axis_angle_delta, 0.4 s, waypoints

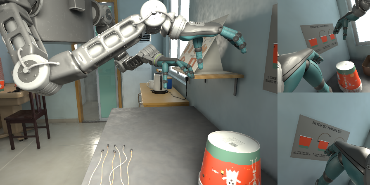R 676 -50 432, 41 38 -83, 89 1 45, 96, tips 15 -12 123, 21 106 124, 4 106 125, -13 107 122. L 509 120 330, 41 -38 -83, -90 2 -45, 96, tips 15 12 123, 21 -106 124, 4 -106 125, -13 -107 122. Base. Camera 709 -649 453, -43 87 -21, 90 44 -2

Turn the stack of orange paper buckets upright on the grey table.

right position: -0.1 0.0 -0.1; rotation: -0.63 0.73 -0.25 0.1; thumb: 0.0 0.0 0.0
left position: -0.1 0.0 -0.1; rotation: -0.68 0.65 -0.34 0.1
base: 5.9 3.0 -6.8
